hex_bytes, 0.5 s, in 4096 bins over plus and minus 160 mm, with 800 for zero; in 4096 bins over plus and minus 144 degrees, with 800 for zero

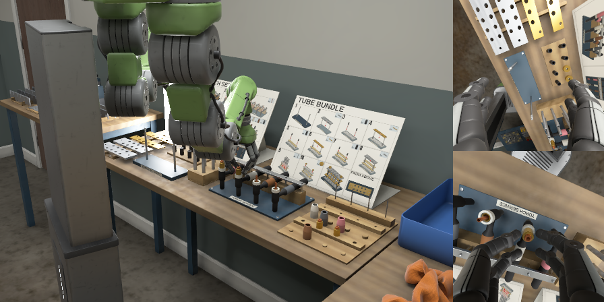R 43 576 1366, 0 100 0, -92 0 39, 24, tips 18 -20 147, 18 20 147, -18 19 147, -18 -19 146. L -257 460 1661, 0 100 0, 92 0 40, 126, tips 18 74 147, 18 -74 147, -18 -74 147, -18 74 147. Base. Camera 1529, 0 35 93, 100 0 0

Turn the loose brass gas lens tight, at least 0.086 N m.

87F8C97FC8017F9481CFB800800800800800800800800800800800800800800800800800800000800800800800800800800800800800800800800800800
